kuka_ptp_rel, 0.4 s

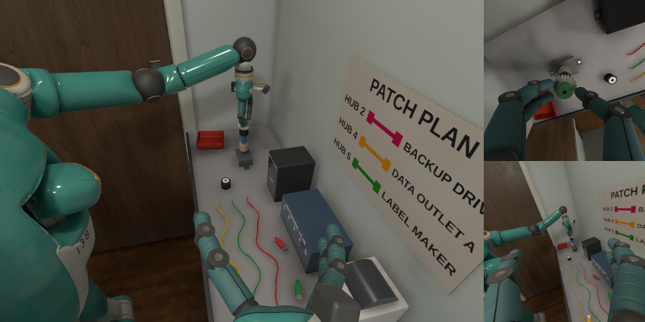R joints 25 46 31 114 -60 79 -112, 404 -260 1165, 32 94 -7, 91 -33 -25, 126, tips 0 -75 146, 12 74 147, -12 74 147. L joints 75 40 -18 48 45 -108 63, 620 356 942, 1 1 -100, -55 -83 -1, 32, tips 0 25 145, 12 -24 146, -12 -24 146. Torso joints 470. Base. Camera 309 -419 1411, 29 73 -62, 93 -36 0

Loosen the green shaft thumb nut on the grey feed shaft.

L: PTP_REL {A1 0.61, A2 2.01, A3 -5.14, A4 0.42, A5 5.26, A6 1.65, A7 -44.42}
L: GRIP(32.7)
